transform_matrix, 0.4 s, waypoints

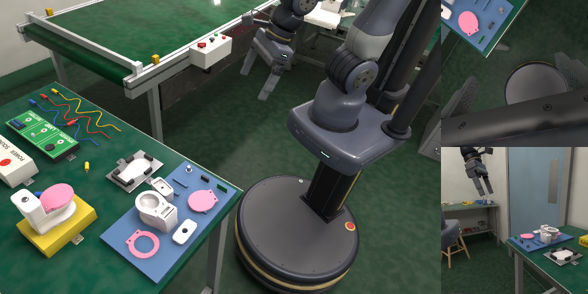R 351 -82 1080, 33 -10 -94, -27 -96 0, 110. Base. Camera 839 425 1513, -44 -57 -69, -82 57 6
matrix: 0.905 -0.273 0.327 0.351 -0.256 -0.962 -0.096 -0.082 0.341 0.003 -0.940 1.080; gripper: 0.110
base: 0.000 0.000 0.000

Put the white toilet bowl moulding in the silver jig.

matrix: 0.905 -0.273 0.327 0.351 -0.256 -0.962 -0.095 -0.082 0.340 0.002 -0.940 1.080
base: 0.023 -0.117 0.244
